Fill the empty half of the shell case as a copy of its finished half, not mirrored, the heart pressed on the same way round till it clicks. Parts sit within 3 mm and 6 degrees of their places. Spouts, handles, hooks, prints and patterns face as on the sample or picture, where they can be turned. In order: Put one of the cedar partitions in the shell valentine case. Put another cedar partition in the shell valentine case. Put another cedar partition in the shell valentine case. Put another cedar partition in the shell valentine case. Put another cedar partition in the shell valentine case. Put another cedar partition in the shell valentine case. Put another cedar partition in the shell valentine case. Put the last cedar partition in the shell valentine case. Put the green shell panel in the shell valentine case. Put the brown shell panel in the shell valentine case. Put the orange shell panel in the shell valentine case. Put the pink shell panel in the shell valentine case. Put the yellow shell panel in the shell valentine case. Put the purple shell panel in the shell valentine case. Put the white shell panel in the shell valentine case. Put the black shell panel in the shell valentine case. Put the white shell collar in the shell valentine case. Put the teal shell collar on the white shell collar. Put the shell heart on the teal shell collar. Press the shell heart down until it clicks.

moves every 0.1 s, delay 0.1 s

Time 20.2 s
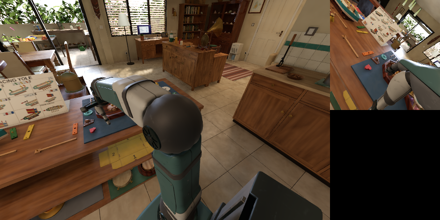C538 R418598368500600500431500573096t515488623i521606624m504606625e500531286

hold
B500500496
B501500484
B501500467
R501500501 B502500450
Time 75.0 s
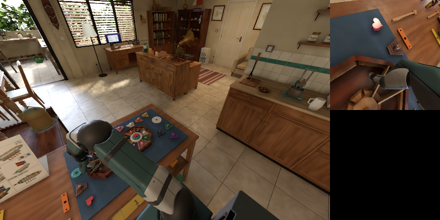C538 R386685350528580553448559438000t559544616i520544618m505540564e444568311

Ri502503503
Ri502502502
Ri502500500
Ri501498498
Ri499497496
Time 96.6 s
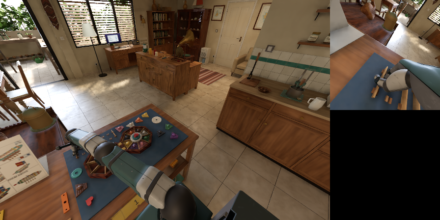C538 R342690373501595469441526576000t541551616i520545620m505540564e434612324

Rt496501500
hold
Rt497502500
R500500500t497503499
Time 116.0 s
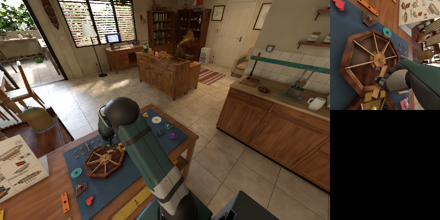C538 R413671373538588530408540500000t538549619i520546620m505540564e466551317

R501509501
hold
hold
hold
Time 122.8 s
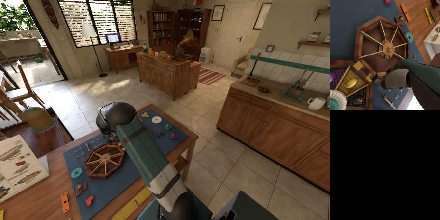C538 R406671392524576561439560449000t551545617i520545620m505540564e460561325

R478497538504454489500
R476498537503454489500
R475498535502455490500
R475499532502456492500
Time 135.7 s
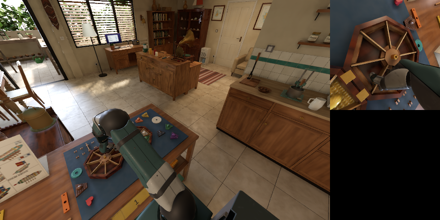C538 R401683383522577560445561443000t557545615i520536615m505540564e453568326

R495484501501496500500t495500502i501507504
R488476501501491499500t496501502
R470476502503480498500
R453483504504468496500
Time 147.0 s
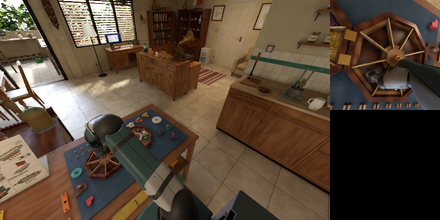C538 R386685380477569569503571430000t567541612i520545620m505540564e448572323

Rt499501500i502500499
Ri501500499
Ri500499499
Ri498499500
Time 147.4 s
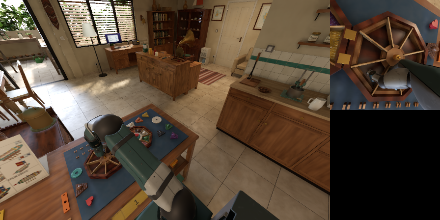C538 R386685380477569569503571430000t567543611i522545619m505540564e448572323

R501500500i498499501
R499499500i498499502
R498497500i498500502
R498494500i499501501
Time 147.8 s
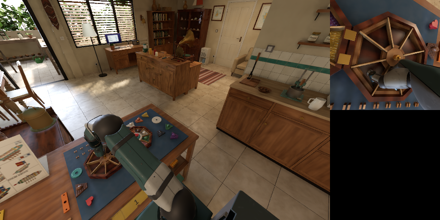C538 R385685380477569569503571430000t566543611i520545620m505540564e448572323

R499491499t496502502i501501499
R499488499t494502503
R500476499t494502503
R500463500t496501502
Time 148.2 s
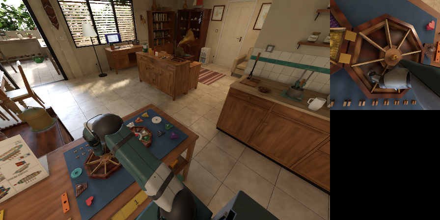C538 R385682380477569569503571430000t563544613i520545620m505540564e449571322

R500456500
R500458500t499501500
R500470500t499501500
R501483501
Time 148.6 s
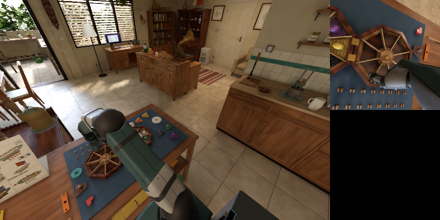C538 R385666380477569569503571430000t559545615i520546620m505540564e453562319

hold
hold
hold
hold
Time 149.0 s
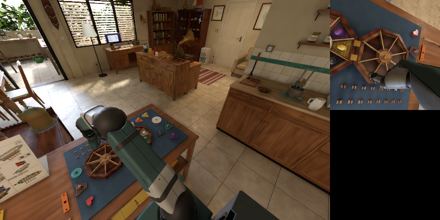C538 R385662380477569569503571430000t559546615i520546620m505540564e454561318

R499499500 B497500500
B487500504
R500500499 B473500508
B459500513
B448499517
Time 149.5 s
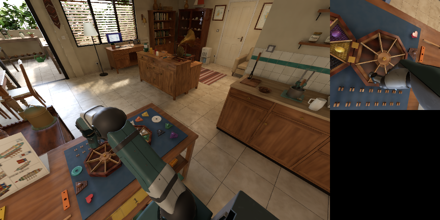C538 R385662380477569568503571429000t559546615i520546620m505540564e455561317

B441499520
R500499499 B435499521
B434499520
B437499522
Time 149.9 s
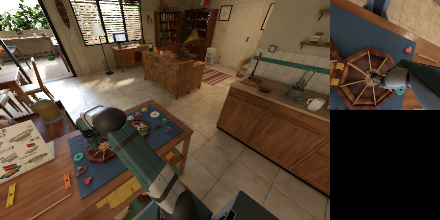C538 R385662380477569569503571430000t559546615i520546620m505540564e455561318

B443499520
R500501502 B452499516
B464499512
B478500507
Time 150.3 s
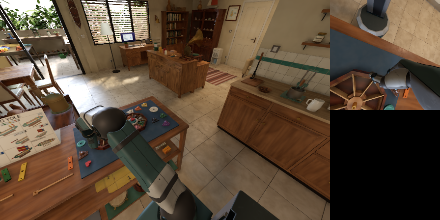C538 R385661380477569569503571430000t559546615i520546620m505540564e454561318

B491500501
B499500494
B502500487
B501500478
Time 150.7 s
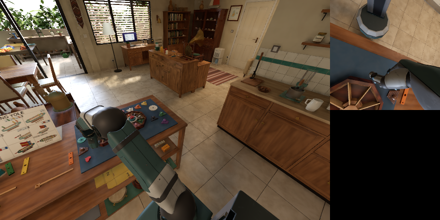C538 R385661380477569569503571430000t559546615i520546620m505540564e454561318

B501500469
R501500501 B500500460
B501500452
B501500445
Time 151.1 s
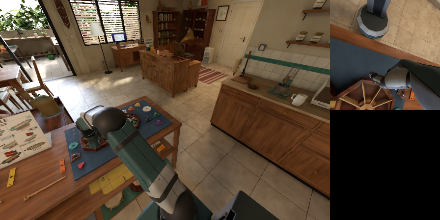C538 R385661380477569569503571430000t559546615i520546620m505540564e455561319

B502500438
B501500432
R501500501 B501500427
B501500422
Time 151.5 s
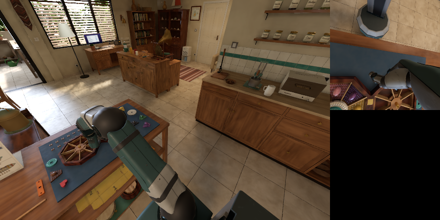C538 R385661380477569569503571430000t559546615i520546620m505540564e455561318

B502500418
B502500415
B502500414
B502500413
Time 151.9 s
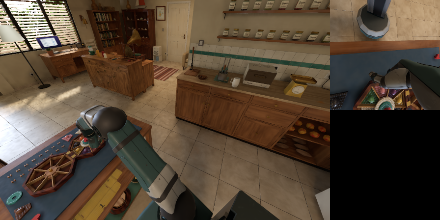C538 R385662381477569569503571430000t559546615i520546620m505540564e455561318

B502500413
B502500413
B502500414
B502500417
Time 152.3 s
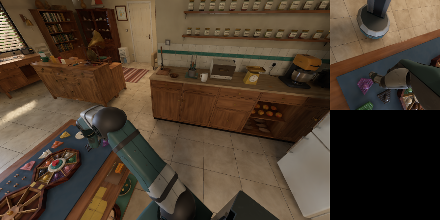C538 R385662380477569569503571430000t559546615i520546620m505540564e455561318

B502500421
B501500425
B501500431
B501500437
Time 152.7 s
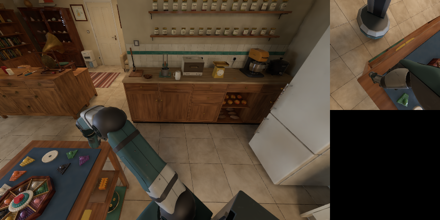C538 R385662380477569569503571430000t559546615i520546620m505540564e456561320

B502500443
R499500500 B501500450
B501500459
R500500499 B501500467
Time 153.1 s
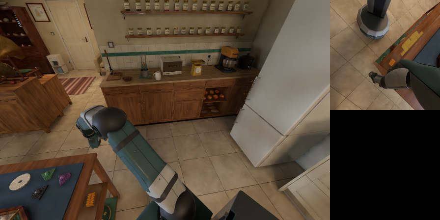C538 R385662380477569569503571430000t559546615i520546620m505540564e455561318

B501500475
B500500484
R499499499
B502500503
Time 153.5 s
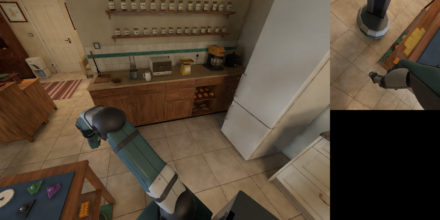C538 R385662380477569569503571430000t559546615i520546620m505540564e455561318

R500500499 B505500512
B510500522
R499501500 B514500532
B518500542
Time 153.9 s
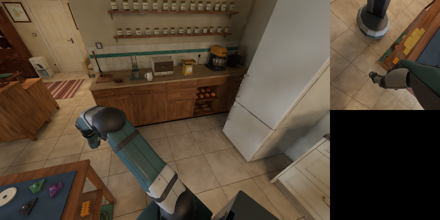C538 R385662380477569569503571430000t559546615i520546620m505540564e454561318

B522501551
R500499499 B526501559
B528501564
R499500500 B531502570
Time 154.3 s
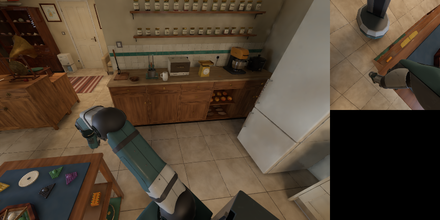C538 R384661380477569569503571430000t559546615i520546620m505540564e454561318

R500500500500499500500 B533502577
R499500499 B536503581
B537503583
B538503586
